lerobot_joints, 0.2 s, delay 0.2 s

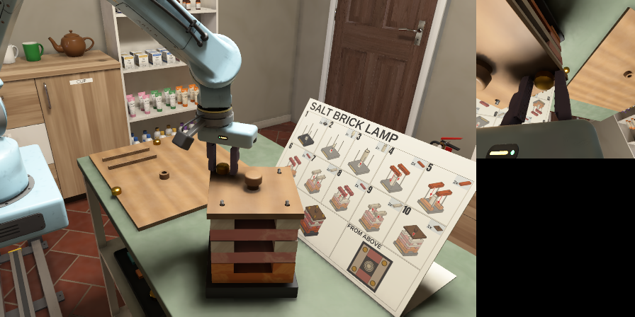R joints 67 37 40 107 -47 56 -61, 438 -303 207, -1 0 -100, -59 81 0, 33. Torso joints 574. Base. Camera 119 -842 544, 51 73 -46, 83 -56 2
{"j1.pos": 67.3, "j2.pos": 36.7, "j3.pos": 40.4, "j4.pos": 107.4, "j5.pos": -46.7, "j6.pos": 55.9, "j7.pos": -61.5, "grip.pos": 46, "t1.pos": 574.4, "forward.pos": 0.0, "left.pos": 0.0, "turn_left.pos": 0.0}

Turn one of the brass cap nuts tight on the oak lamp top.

{"j1.pos": 74.2, "j2.pos": 40.6, "j3.pos": 49.4, "j4.pos": 106.7, "j5.pos": -55.5, "j6.pos": 60.5, "j7.pos": -106.6, "grip.pos": 46, "t1.pos": 574.9, "forward.pos": 0.0, "left.pos": -0.1, "turn_left.pos": 0.0}
